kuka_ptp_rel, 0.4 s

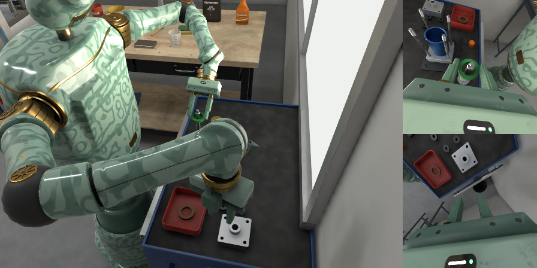R joints 118 47 -107 81 -112 115 102, 518 -324 242, 0 0 -100, 95 -32 0, 32. L joints 86 60 -98 122 133 -47 139, 362 95 126, -8 -78 -62, -100 9 1, 48. Torso joints 415. Base. Camera 575 -636 795, -19 68 -71, 97 22 -5

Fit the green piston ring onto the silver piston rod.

R: PTP_REL {A1 0.05, A2 0.02, A3 -0.01, A4 0.03, A5 0.00, A6 0.03, A7 -0.01}
L: PTP_REL {A1 -8.84, A2 -2.57, A3 -1.39, A4 -5.19, A5 -3.58, A6 4.96, A7 -8.69}
L: GRIP(36.7)
